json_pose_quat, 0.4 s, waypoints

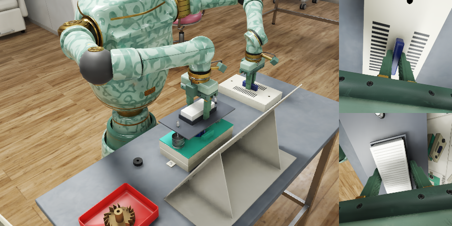R 485 -81 948, -1 1 -100, 100 0 -1, 56. L 432 315 849, 1 0 -100, -1 -100 0, 13. Base. Camera 1017 -724 1536, -59 57 -58, 71 70 -3
{"right": {"position": [0.485, -0.081, 0.948], "rotation": [0.006, -0.709, -0.705, 0.001], "gripper": 0.056}, "left": {"position": [0.432, 0.315, 0.849], "rotation": [0.000, -1.000, 0.005, -0.006], "gripper": 0.013}, "base": [0.000, 0.000, 0.000]}

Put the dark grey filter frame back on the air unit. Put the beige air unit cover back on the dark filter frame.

{"right": {"position": [0.485, -0.081, 0.932], "rotation": [0.002, -0.707, -0.707, -0.003], "gripper": 0.046}, "left": {"position": [0.433, 0.315, 0.849], "gripper": 0.000}, "base": [0.000, 0.000, 0.001]}
